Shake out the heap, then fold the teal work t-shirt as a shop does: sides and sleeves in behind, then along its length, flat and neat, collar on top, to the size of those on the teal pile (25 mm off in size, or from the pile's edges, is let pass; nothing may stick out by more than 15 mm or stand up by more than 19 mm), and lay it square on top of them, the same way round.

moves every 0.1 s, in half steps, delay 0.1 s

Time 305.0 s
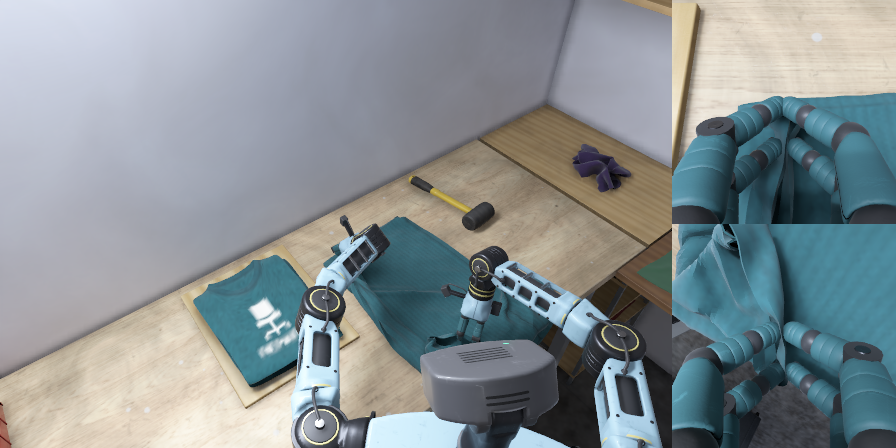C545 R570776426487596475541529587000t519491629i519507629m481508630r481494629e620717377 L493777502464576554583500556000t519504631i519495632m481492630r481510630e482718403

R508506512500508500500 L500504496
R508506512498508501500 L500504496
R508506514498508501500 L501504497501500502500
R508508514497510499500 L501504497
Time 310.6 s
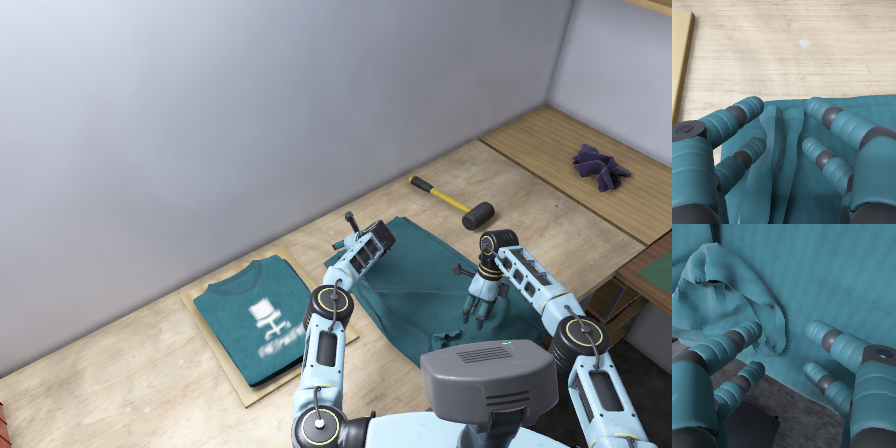C545 R577775440484595474554531579031t519476631i519524631m481524631r481476631e605716380 L496774503463575555583500556030t519523631i519477631m481477631r481523631e486717404

hold
hold
hold
R497490493502500499500 L501488488
R491480491504500498500t500499500i500501500m500501500r500499500 L502476481497500497500i500499500m500499500
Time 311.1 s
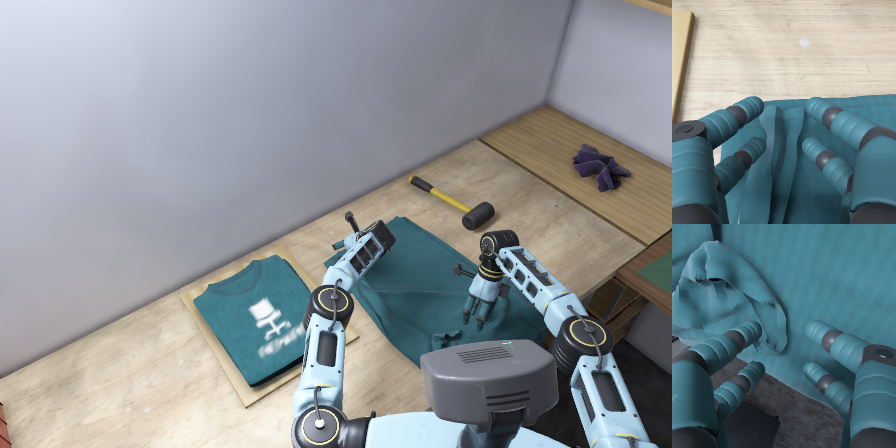C545 R577775439484595474554531578031t519476631i519524631m481524631r481476631e606716379 L496774503463575555583500556030t519523631i519477631m481477631r481523631e486717404

R483460488507500497500 L503452468491500495500
R475442485511502495500 L502432455487500491500t500501500m500498500r500501500
R469430481515502495500 L503418448484500490500i500499500
R468426479517504494500 L502412446482500489500t500501500i500499500
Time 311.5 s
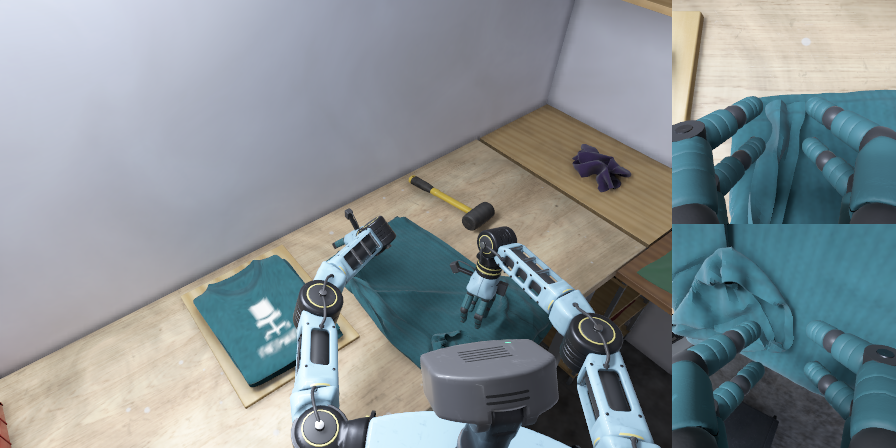C545 R574770438486596477555527579033t519475631i519524631m481525631r481476631e611714379 L497769500465577553583500556031t519524631i519477631m481477631r481523631e479712404

R469426481517504494500 L504412446481500487500i500499500r500501500
R468426484515504493500t500499500i500501500m500501500r500499500 L504412447481500487500t500501500i500499500m500499500r500501500
R466424483515502493500 L504414446481500487500i500499500
R467428482515502493500 L503416448482500489500
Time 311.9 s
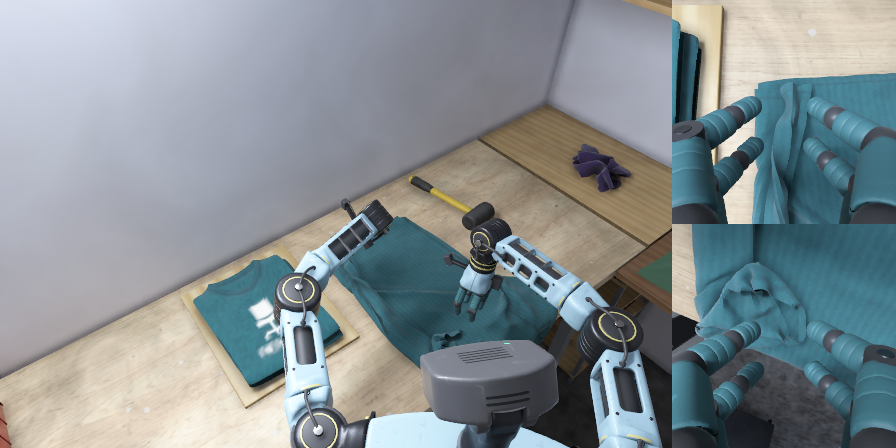C545 R569758436489599487557517580033t519475631i519525631m481525631r481475631e616707378 L497755491471584545583499555033t519525631i519476631m481475631r481524631e470704402

R475442485511502495500 L504432456484500490500
R483458488508502498500 L503450468488498492500
R492476493 L504472480
hold
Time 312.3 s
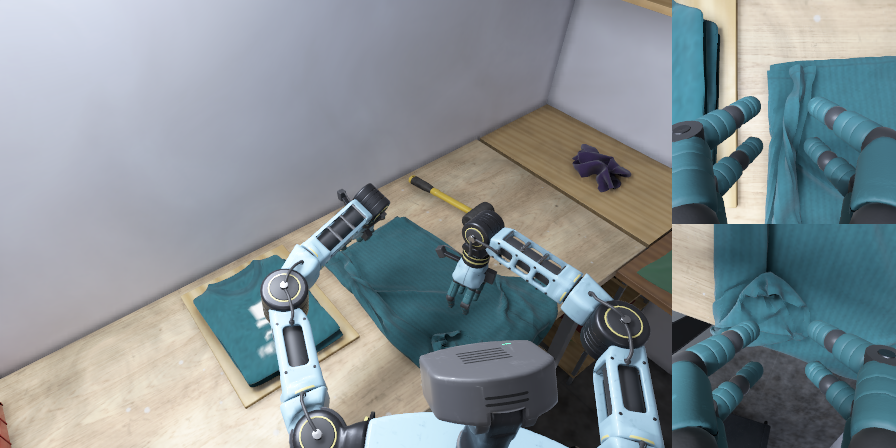C545 R564748434493600494559509581035t519474631i519525631m481525631r481475631e616701377 L498743484476589538583499555034t519525631i519475631m481475631r481525631e466699400

R501496497500500500500 L502494495498500501500
hold
hold
hold
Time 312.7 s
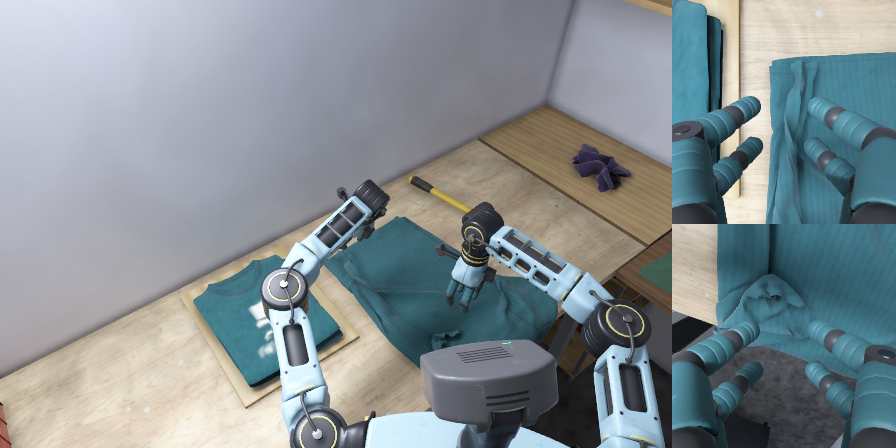C545 R564747434492600495559509581035t519474631i519525631m481525631r481475631e616701377 L498742483476590536583500556034t519525631i519475631m481475631r481525631e466698400

hold
hold
R503500501 L502500499
hold
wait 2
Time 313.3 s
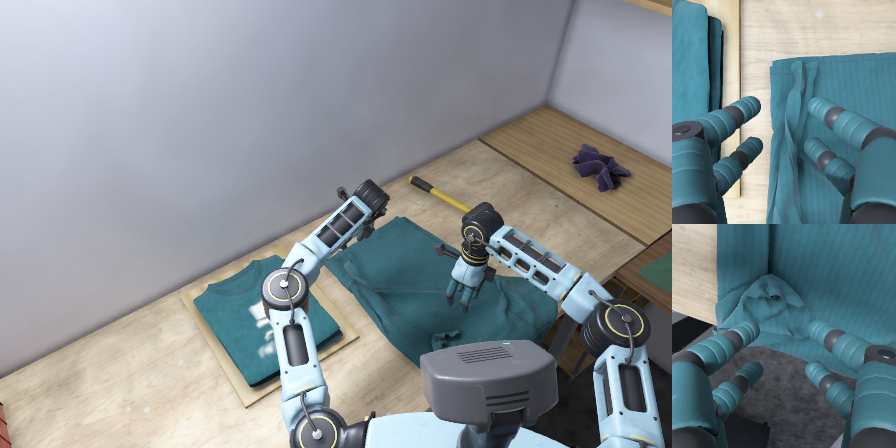C545 R564747434493600495559509581035t519474631i519525631m481525631r481475631e616701377 L498742483476590536583500556034t519525631i519475631m481475631r481525631e467698401

L503498497
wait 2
R498504496502502499500 L502506499
R496510495502504499500t500502500i500498500m500499500r500502500 L499514503m500501500
R493520494501510497500t500501500i500499500r500501500 L500532509503500501500
R490530493503516497500i500499500 L498546514503500503500i500501500r500498500
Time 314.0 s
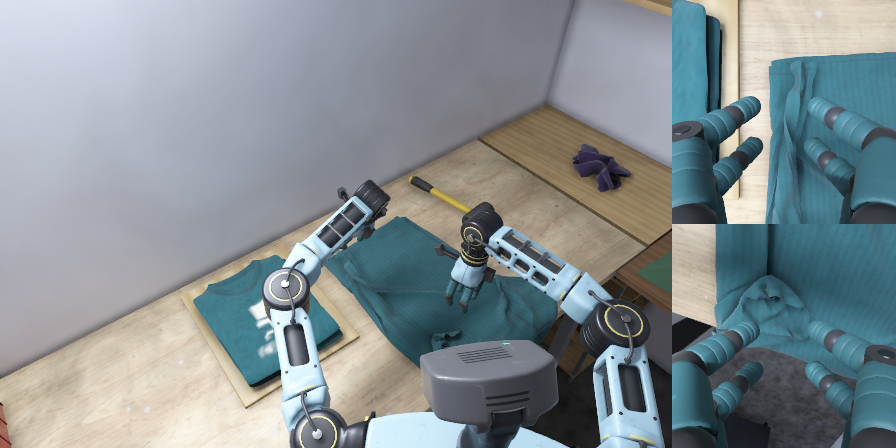C545 R563747434493600495559508580034t519475631i519525631m481525631r481475631e616701377 L498743483476590536583500556034t519525631i519475631m481475631r481525631e467699401

R486538493502520495500m500499500 L497558517503500503500t500499500r500499500
R485542491502522495500t500501500i500499500r500501500 L498560519503500503500m500501500r500498500
R485540491502522495500m500499500 L498562519505500502500t500496499i500506498m500507498r500493498
R485540491505520496500 L498560519505500502500t500500501i500501500m500501500r500499500
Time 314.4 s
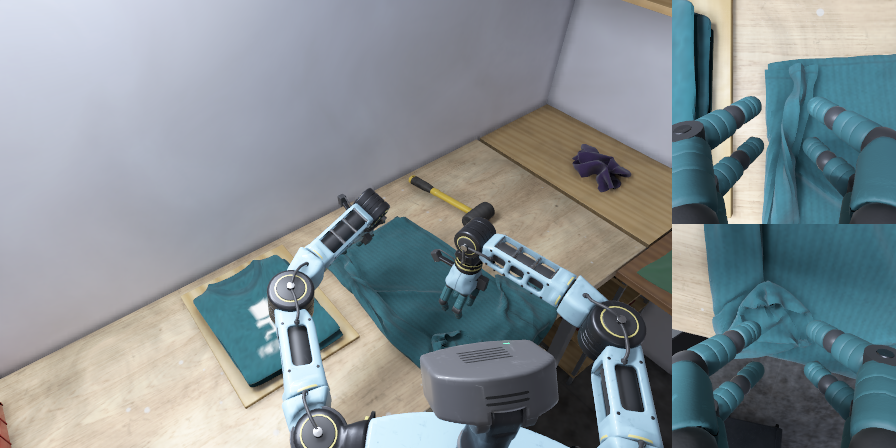C545 R561753434495600497567506574033t519476631i519524631m481524631r481476631e615703378 L497751487475589537583500556033t519525631i519476631m481476631r481524631e469703402

R485540491505520496500t500504499i500493499m500494499r500506499 L498562519505500502500t500497500i500506499m500505499r500495499
R485540491503520497500t500501500i500499500m500499500r500501500 L498562519506500504500t500501500i500499500m500500501r500501500
R485540491502522495500t500504499i500494499m500494499r500506499 L500562520t500499500i500499501m500499501r500502501
R486540493502520495500t500499500i500502500m500501500r500499500 L498558519505500502500r500502500
